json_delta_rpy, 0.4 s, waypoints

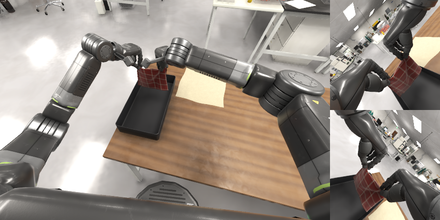R 591 79 233, 26 7 -96, 86 44 26, 0, tips 16 41 125, 22 54 127, 5 55 125, -13 47 122, -28 49 109. L 593 183 234, 25 -8 -96, -85 46 -26, 0, tips 17 -41 125, 22 -54 127, 7 -52 126, -12 -47 122, -27 -49 110. Base. Head 6 54. Camera 67 9 649, 58 6 -82, 10 -100 0

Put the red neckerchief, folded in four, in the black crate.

{"right": {"position": {"x": 93.5, "y": -8.9, "z": -39.1}, "rotation": {"roll": -3.9, "pitch": -4.0, "yaw": -3.7}, "thumb": {"thumb_x": 5.3, "thumb_y": 41.2, "thumb_z": -24.1}, "index": {"index_x": -3.6, "index_y": -26.0, "index_z": -12.5}, "middle": {"middle_x": 0.2, "middle_y": -11.2, "middle_z": -5.4}, "ring": {"ring_x": 0.0, "ring_y": -0.1, "ring_z": 0.0}, "little": {"little_x": 0.1, "little_y": 0.0, "little_z": 0.0}}, "left": {"position": {"x": 106.4, "y": -9.8, "z": -38.8}, "rotation": {"roll": 3.8, "pitch": -4.4, "yaw": -9.5}, "thumb": {"thumb_x": 4.1, "thumb_y": -41.1, "thumb_z": -24.2}, "index": {"index_x": -4.1, "index_y": 28.4, "index_z": -14.1}, "middle": {"middle_x": -2.3, "middle_y": 11.8, "middle_z": -6.1}, "ring": {"ring_x": 0.0, "ring_y": 0.1, "ring_z": 0.0}, "little": {"little_x": 0.1, "little_y": 0.0, "little_z": 0.0}}}
